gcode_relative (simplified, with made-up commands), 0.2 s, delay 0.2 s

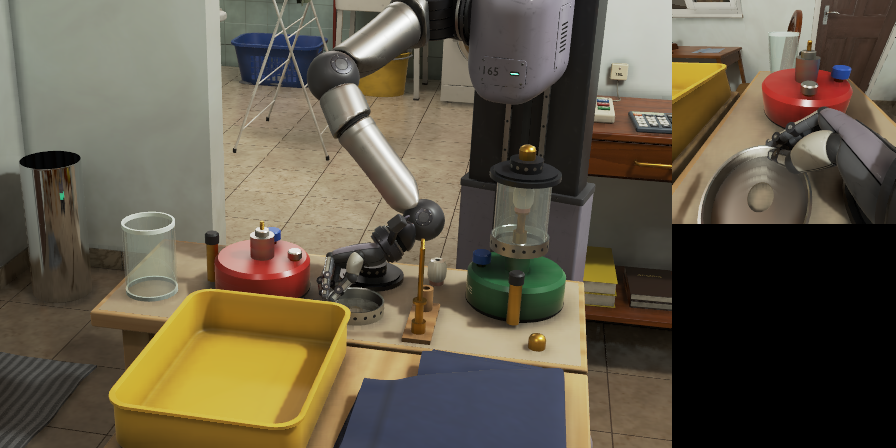R 520 -138 18, 74 -4 -67, -5 -100 1, 0, tips 13 34 104, 23 41 105, 4 43 105, -8 35 48. Base. Camera 1799 522 720, -83 -42 -37, -46 89 2

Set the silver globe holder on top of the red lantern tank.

G91 G1 X-3.9 Y-13.4 Z34.7 A0.2 B0.5 C1.3 S0.0
